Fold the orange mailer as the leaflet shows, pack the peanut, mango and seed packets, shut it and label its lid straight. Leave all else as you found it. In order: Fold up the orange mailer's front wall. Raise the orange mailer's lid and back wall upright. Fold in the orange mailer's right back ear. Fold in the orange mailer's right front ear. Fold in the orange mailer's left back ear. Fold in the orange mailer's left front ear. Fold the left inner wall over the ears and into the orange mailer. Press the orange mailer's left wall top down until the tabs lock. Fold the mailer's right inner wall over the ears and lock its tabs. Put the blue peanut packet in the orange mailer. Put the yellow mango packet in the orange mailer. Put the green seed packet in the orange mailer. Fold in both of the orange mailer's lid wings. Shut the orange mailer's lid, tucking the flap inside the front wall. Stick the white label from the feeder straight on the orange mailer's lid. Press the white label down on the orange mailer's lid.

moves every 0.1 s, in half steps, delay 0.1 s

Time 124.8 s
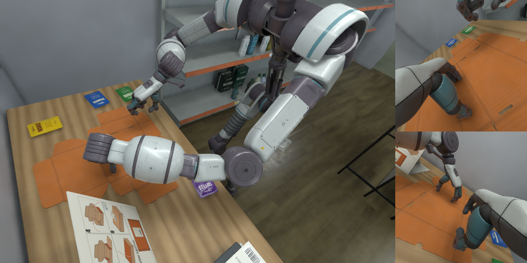C547 R461674423488599492419486443028t524525633i525592635m508554593e487643557 L433694373499600500549500413088t521496654i529389655m506387654e554641343

R526504520498500501500
R525508518497500503500
R523532517494500508500
R521564515488502518500
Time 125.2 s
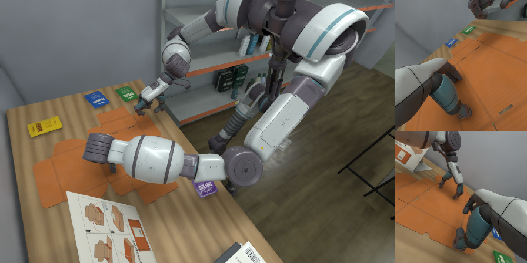C547 R467675427487599491419484444028t524525633i525593635m508554593e490642562 L433694373499600500549500413088t521496654i529389655m506387654e554641343

R516582512485500521500e561516544
R507582504486500518500e552518532
R490568492491500513500
R474556480
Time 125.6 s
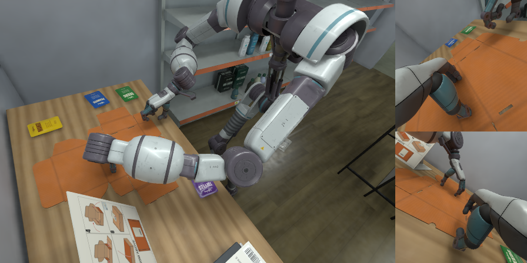C547 R469691429474595482422468446028t524525633i525592635m508554593e502647569 L434694373499600500549500413088t521496654i529389655m506387654e554642343

R470538481499500502500
R482520488
R495506497
hold
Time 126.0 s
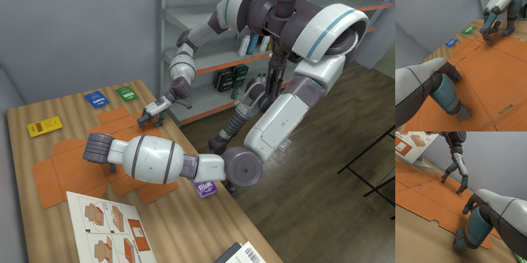C547 R465697426472594481423466446029t524525633i525593635m508554593e503649567 L433694373499600500549500413088t521496654i529389655m506387654e554642343

hold
R502498508506498492500t501499501
R508496516512496482500
R510504516515496479500
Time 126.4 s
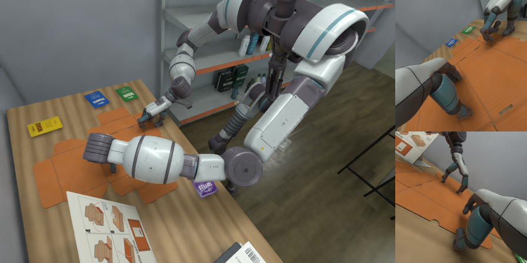C547 R466697427474595482422468445029t524525633i525592635m508554593e502648567 L433694373499600500549500413088t521496654i529389655m506387654e554642343

R509516512515498479500
R503522505511498485500e479492491
R498522501506500490500e488496493 Le498496499
R495514497503500495500
